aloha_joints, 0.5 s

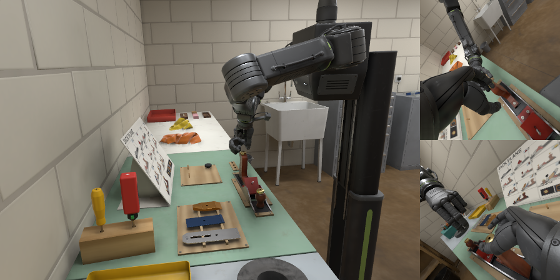R joints 44 61 -106 95 21 42 101, 323 -129 996, -39 90 -20, 92 40 0, 21, tips 12 16 105, 13 62 105, 5 37 63, -9 34 56, -18 33 50. L joints 80 25 -114 120 58 -35 14, 307 -52 1035, 0 1 -100, 6 100 1, 31, tips 13 -17 104, 20 -61 105, 6 -61 105, -8 -34 56, -18 -33 50. Torso joints 924. Base. Camera 421 1017 1357, 4 -96 -27, -100 -3 -3
[1.388, 0.430, -1.997, 2.100, 1.005, -0.614, 0.242, 0.39, 0.013, -0.017, 0.104, 0.020, -0.061, 0.105, 0.006, -0.061, 0.105, -0.008, -0.034, 0.056, -0.018, -0.033, 0.050, 0.773, 1.057, -1.844, 1.665, 0.373, 0.741, 1.770, 0.26, 0.012, 0.016, 0.105, 0.013, 0.062, 0.105, 0.005, 0.037, 0.063, -0.009, 0.034, 0.056, -0.018, 0.033, 0.050, 0.924, 0.000, 0.000, 0.000]

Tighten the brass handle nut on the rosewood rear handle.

[1.174, 0.275, -1.795, 2.057, 0.624, -0.978, 0.788, 0.39, 0.013, -0.016, 0.105, 0.020, -0.061, 0.105, 0.006, -0.061, 0.106, -0.008, -0.034, 0.056, -0.018, -0.033, 0.050, 0.773, 1.057, -1.843, 1.665, 0.373, 0.740, 1.770, 0.25, 0.012, 0.016, 0.104, 0.013, 0.062, 0.105, 0.005, 0.037, 0.062, -0.009, 0.033, 0.056, -0.018, 0.033, 0.049, 0.924, 0.000, 0.000, 0.000]
